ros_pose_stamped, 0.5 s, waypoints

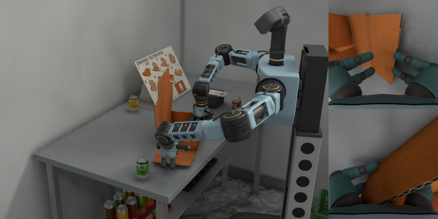R 383 -119 -1, 0 -1 -100, 67 74 -1, 6, tips 19 -16 107, 19 6 107, -19 10 108, -19 -17 108. L 460 259 24, -1 -54 -84, 2 84 -54, 35, tips 19 26 110, 19 -25 109, -19 -25 110, -19 26 110. Base. Camera 162 1829 922, 19 -90 -38, -98 -20 0
right_pose: {position: {x: 0.3830, y: -0.1189, z: -0.0005}, orientation: {x: 0.358, y: 0.934, z: -0.006, w: 0.003}}
right_gripper: {position: 0.0061}
right_thumb: {thumb_x: 0.0188, thumb_y: -0.0163, thumb_z: 0.1070}
right_index: {index_x: 0.0186, index_y: 0.0061, index_z: 0.1066}
right_middle: {middle_x: -0.0186, middle_y: 0.0095, middle_z: 0.1076}
right_ring: {ring_x: -0.0186, ring_y: -0.0175, ring_z: 0.1078}
left_pose: {position: {x: 0.4598, y: 0.2586, z: 0.0236}, orientation: {x: -0.009, y: -0.960, z: 0.280, w: 0.002}}
left_gripper: {position: 0.0347}
left_thumb: {thumb_x: 0.0187, thumb_y: 0.0258, thumb_z: 0.1101}
left_index: {index_x: 0.0186, index_y: -0.0251, index_z: 0.1093}
left_middle: {middle_x: -0.0186, middle_y: -0.0248, middle_z: 0.1098}
left_ring: {ring_x: -0.0186, ring_y: 0.0260, ring_z: 0.1103}
base: {forward: 0.0000, left: 0.0000, turn_left: 0.000}

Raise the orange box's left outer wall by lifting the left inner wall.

right_pose: {position: {x: 0.3820, y: -0.1191, z: -0.0068}, orientation: {x: 0.352, y: 0.936, z: -0.007, w: -0.003}}
right_gripper: {position: 0.0000}
right_thumb: {thumb_x: 0.0189, thumb_y: -0.0121, thumb_z: 0.1043}
right_index: {index_x: 0.0186, index_y: -0.0023, index_z: 0.1004}
right_middle: {middle_x: -0.0186, middle_y: 0.0007, middle_z: 0.1003}
right_ring: {ring_x: -0.0186, ring_y: -0.0072, ring_z: 0.1005}
left_pose: {position: {x: 0.4588, y: 0.2203, z: 0.0702}, orientation: {x: -0.009, y: -0.970, z: 0.241, w: 0.003}}
left_gripper: {position: 0.0336}
left_thumb: {thumb_x: 0.0177, thumb_y: 0.0248, thumb_z: 0.1090}
left_index: {index_x: 0.0186, index_y: -0.0246, index_z: 0.1089}
left_middle: {middle_x: -0.0186, middle_y: -0.0251, middle_z: 0.1098}
left_ring: {ring_x: -0.0186, ring_y: 0.0240, ring_z: 0.1093}
base: {forward: -0.0002, left: 0.0002, turn_left: 0.000}
